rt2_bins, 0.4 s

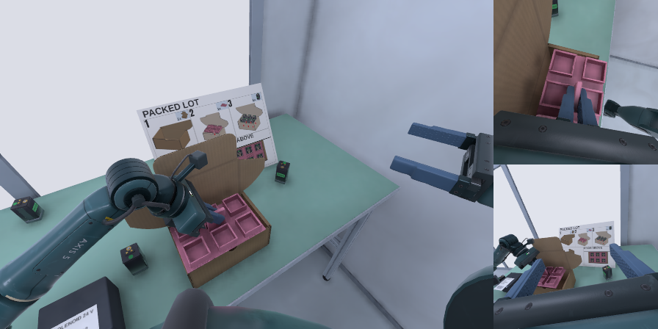R 334 -338 356, 79 61 -7, 61 -79 1, 110. L 405 -14 162, 19 -55 -82, -94 -34 1, 7. Base. Camera 111 -18 571, 73 -16 -67, -21 -98 0

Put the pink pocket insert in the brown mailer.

0 128 128 128 128 128 128 0 141 124 99 128 128 128 254 128 128 128
